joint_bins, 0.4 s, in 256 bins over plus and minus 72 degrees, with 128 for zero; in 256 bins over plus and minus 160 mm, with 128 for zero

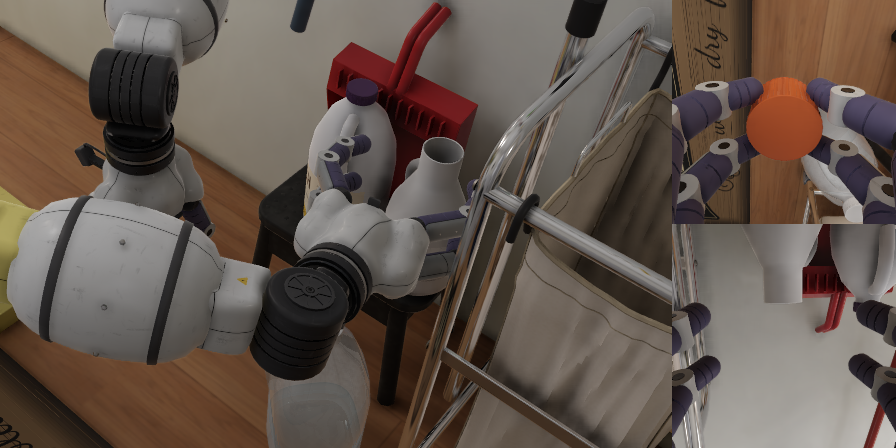R joints 68 4 -56 24 -48 67 -6, 987 60 595, 10 97 -22, -99 10 0, 139, tips 30 -82 235, 29 82 235, -29 82 235, -29 -82 235. L joints 75 4 -92 78 -107 83 151, 671 -84 404, 0 0 -100, 24 97 0, 39, tips 30 33 234, 29 -32 233, -29 -30 234, -29 31 233. Torso joints 355. Camera 1104 -737 1308, -18 68 -71, 93 35 10

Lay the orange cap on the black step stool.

128 128 128 128 128 128 128 175 128 128 128 128 128 128 128 128 128 128 128 128 113 132 152 127 111 142 121 31 128 128 128 128 128 128 128 128 128 128 128 128 128
